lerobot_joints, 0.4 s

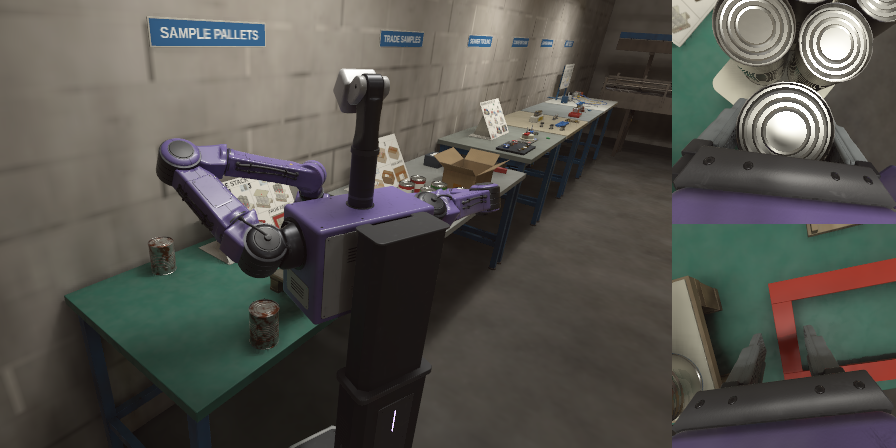R joints 115 90 46 121 -93 -60 -143, 465 -364 82, 39 11 -91, 28 -96 0, 50. L joints 124 28 85 136 -64 -78 -87, 314 -33 283, 35 -30 -89, -65 -76 0, 89. Torso joints 724. Base. Camera -713 585 847, 75 -51 -42, -54 -84 6
{"right_j1.pos": 115.4, "right_j2.pos": 90.1, "right_j3.pos": 45.8, "right_j4.pos": 121.5, "right_j5.pos": -92.7, "right_j6.pos": -59.8, "right_j7.pos": -143.3, "right_grip.pos": 53, "left_j1.pos": 124.1, "left_j2.pos": 27.9, "left_j3.pos": 85.5, "left_j4.pos": 136.1, "left_j5.pos": -64.3, "left_j6.pos": -78.4, "left_j7.pos": -86.7, "left_grip.pos": 95, "t1.pos": 723.7, "forward.pos": 0.0, "left.pos": 0.0, "turn_left.pos": 0.0}

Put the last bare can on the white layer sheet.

{"right_j1.pos": 113.3, "right_j2.pos": 85.8, "right_j3.pos": 44.0, "right_j4.pos": 118.3, "right_j5.pos": -95.1, "right_j6.pos": -54.2, "right_j7.pos": -143.0, "right_grip.pos": 53, "left_j1.pos": 122.1, "left_j2.pos": 25.8, "left_j3.pos": 83.6, "left_j4.pos": 134.1, "left_j5.pos": -67.3, "left_j6.pos": -77.3, "left_j7.pos": -87.0, "left_grip.pos": 84, "t1.pos": 724.0, "forward.pos": 0.0, "left.pos": 0.0, "turn_left.pos": 0.0}
